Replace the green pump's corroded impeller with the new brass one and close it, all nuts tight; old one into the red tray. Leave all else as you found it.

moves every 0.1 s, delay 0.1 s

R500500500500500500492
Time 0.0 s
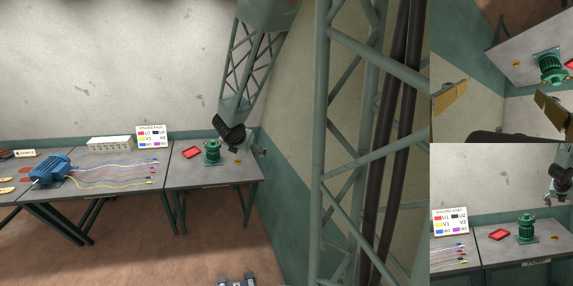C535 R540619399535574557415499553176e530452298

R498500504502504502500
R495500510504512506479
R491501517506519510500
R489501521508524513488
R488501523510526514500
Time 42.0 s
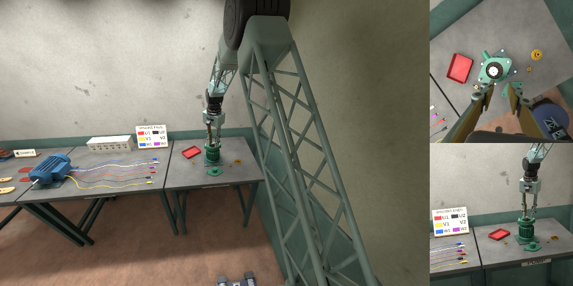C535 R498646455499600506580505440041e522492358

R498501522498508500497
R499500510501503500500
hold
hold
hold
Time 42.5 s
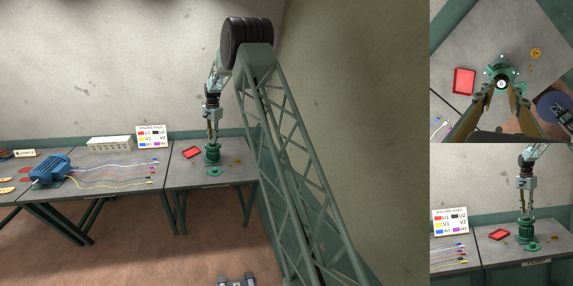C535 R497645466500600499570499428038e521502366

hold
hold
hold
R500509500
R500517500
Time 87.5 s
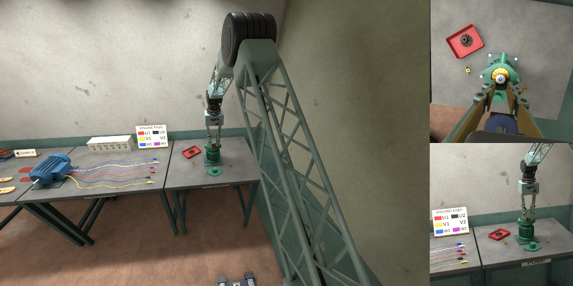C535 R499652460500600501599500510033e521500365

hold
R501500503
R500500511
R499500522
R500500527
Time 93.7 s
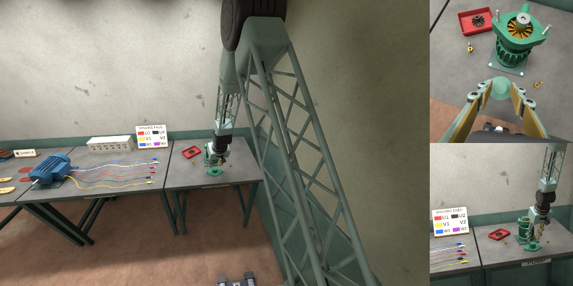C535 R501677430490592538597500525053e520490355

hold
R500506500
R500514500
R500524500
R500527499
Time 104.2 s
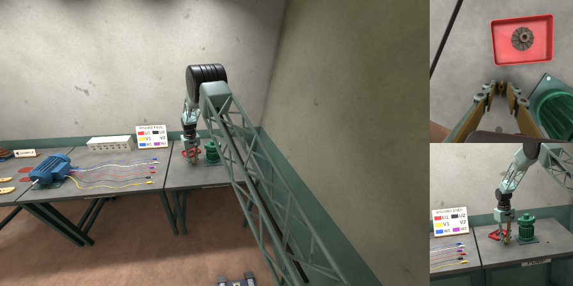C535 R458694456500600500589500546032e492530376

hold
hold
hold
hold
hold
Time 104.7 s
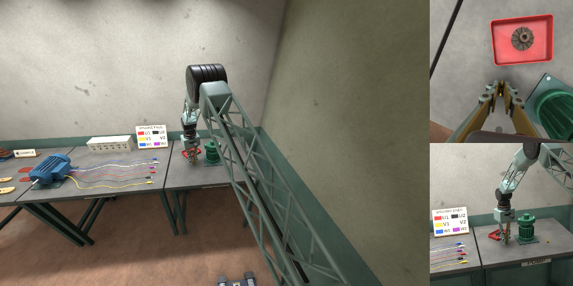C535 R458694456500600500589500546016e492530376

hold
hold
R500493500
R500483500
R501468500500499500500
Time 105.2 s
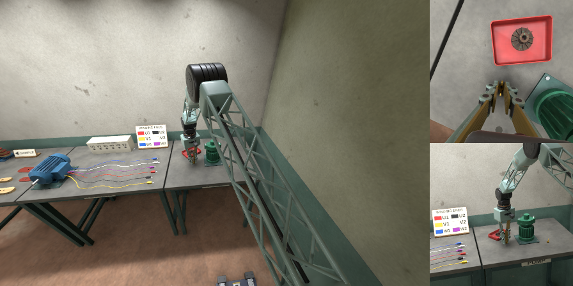C536 R458692456500600500589500546015e493529375

R502457500500497500500
R504449501499496500500
R506447502499496499500
R510450503498496499500
R513452504499496499500
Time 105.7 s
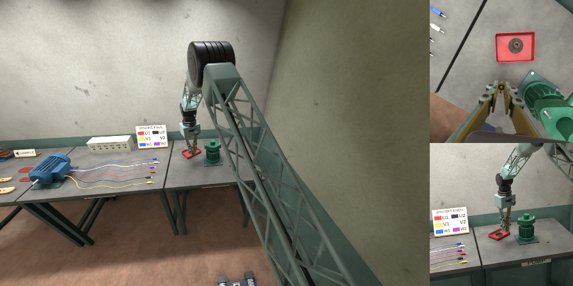C535 R460667456500600501586500551015e497514368

R518458507499496500500
R522464508499496500500
R526473509499497500500
R529481510499497499500
R533490511500497499500
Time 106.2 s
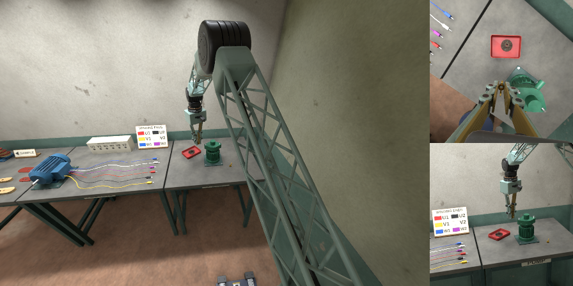C535 R471647460499600500582500557015e505504364

R533497512500497499500
R525505509500498500500
R514509505
R505507501
hold
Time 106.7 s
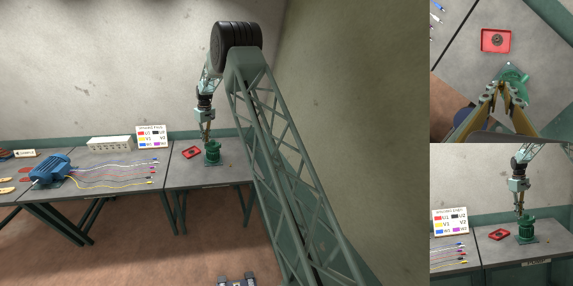C535 R484648464499600499580501560015e514504366

hold
hold
R500504501
R500508501500499500500
R500510500
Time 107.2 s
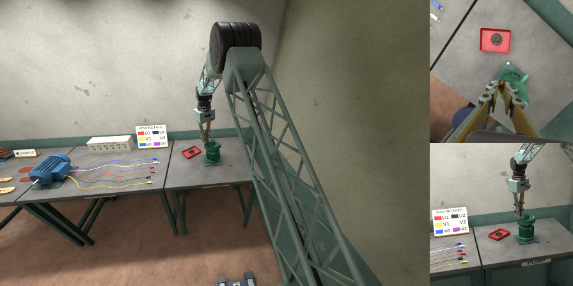C535 R484649464500600500580500560015e513504366

R500508499
R500507500
R500507500500503500500
R500504500500516500500
R500502500500529500500
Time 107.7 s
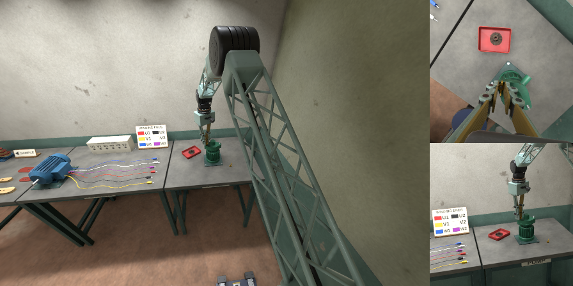C535 R484653464500600500582500557015e513506368

R500502500500535500500
R500502500500534500500
R500502500500521500500
hold
R500502500500501500500
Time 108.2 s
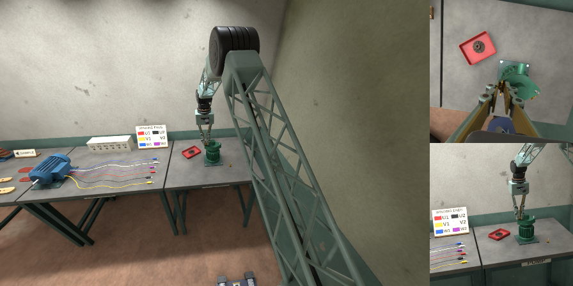C535 R484653464500600500599500511015e513507368

hold
R500502500500500500510
R500502500500500500506
hold
hold
R501500498500500499500
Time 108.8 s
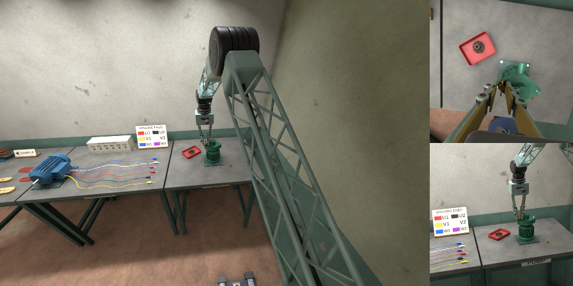C535 R484653464500600500600500510023e513507368

R499498487501500493500
R495497476502500487522
R483499477502500483500
R473502486502500483500
R471503499501500488500
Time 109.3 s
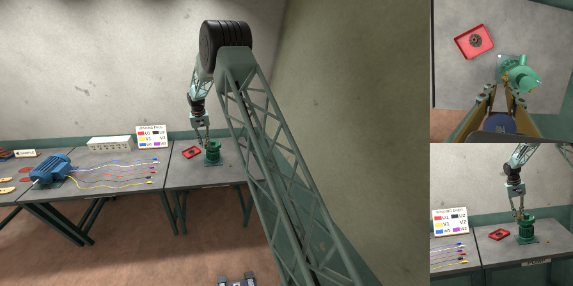C535 R482653458511599502599489510026e504504363

R477501509
R486500522
R492501530
R500501533
R508501528
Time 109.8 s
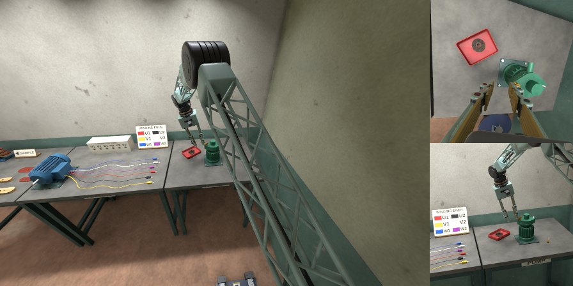C535 R471653464525597502596475509044e493516367

R520500518
R528500505
R523499489
R513499475
R505499467
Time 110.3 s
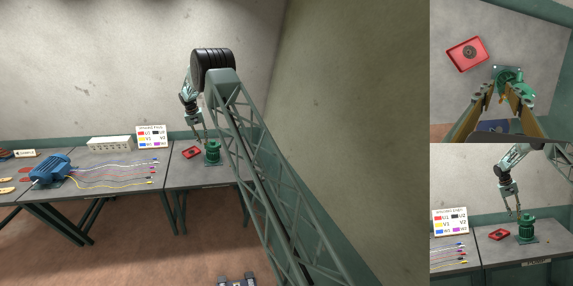C536 R480654470524597502597476509041e498517370

R500499465
R490499473
R482500485
R478500498
R478501509498500500500
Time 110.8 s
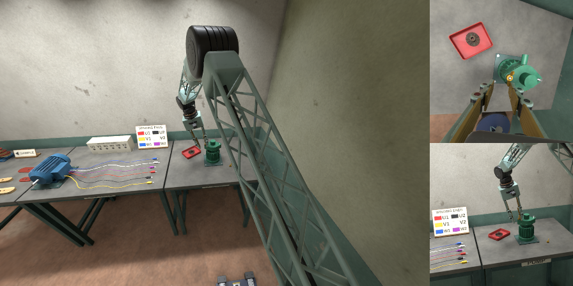C535 R478653457524597504596475509044e497507362

R484501522
R492501531
R500501533
R508501528
R520500518
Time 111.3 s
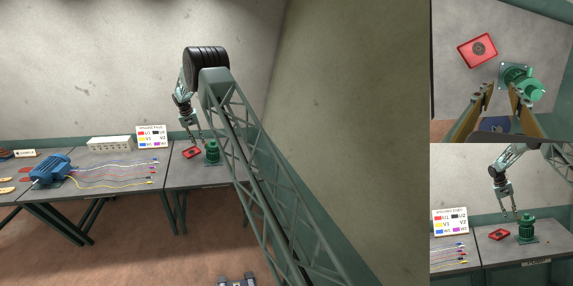C535 R470653466525597502596475510044e493519369

R528500506
R523499489
R513500475
R505499467
R500499465
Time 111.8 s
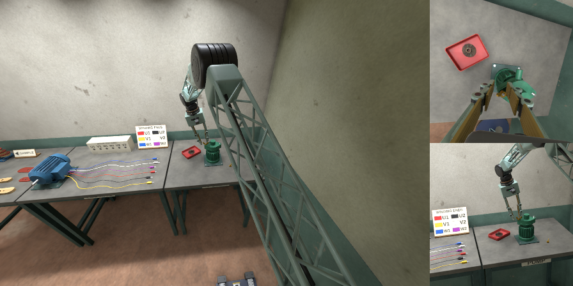C536 R480653469524597503597476510042e499514368

R490499474
R481500485
R477500498
R478501509
R485501521
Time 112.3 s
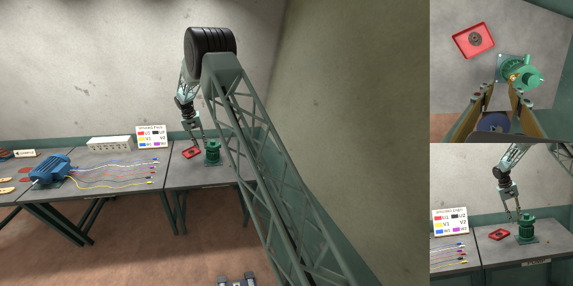C535 R476653456524597504596475510044e495508363

R492501531
R496500539
R501501539
R518501527
R533501510
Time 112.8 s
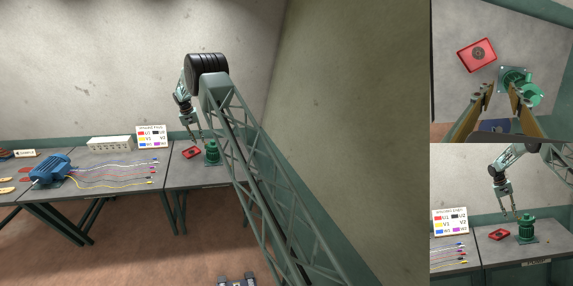C535 R470653470525597501596475510044e493523372

R530499486
R516498469501500501492
R507496471500500506500
R507497485499500513479
R508500495497500517500
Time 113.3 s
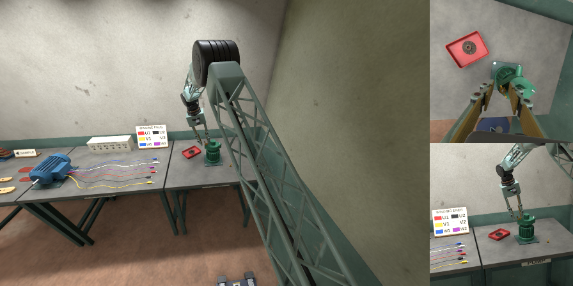C535 R482653466521598503597479510043e501512368

R505502498497500517500
R502502500498500511500
hold
hold
R501500500
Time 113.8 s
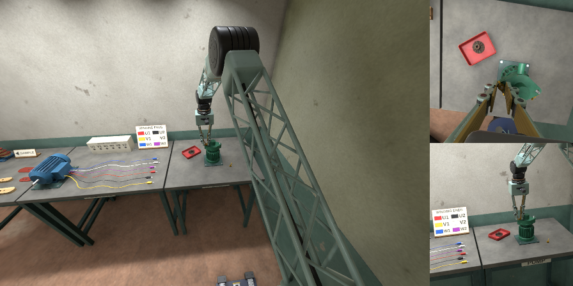C535 R484653464500600500599500510022e513507368

hold
R500500500500500500477
hold
hold
hold
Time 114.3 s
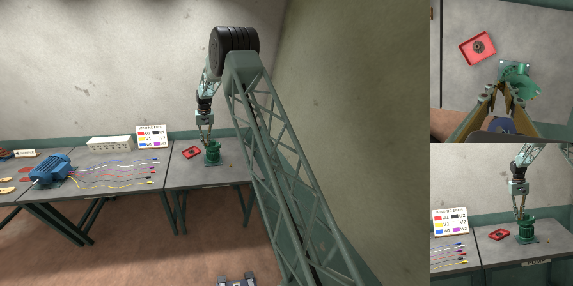C535 R484653464500600500599500510016e513507368

hold
hold
hold
hold
R500500500500509500500
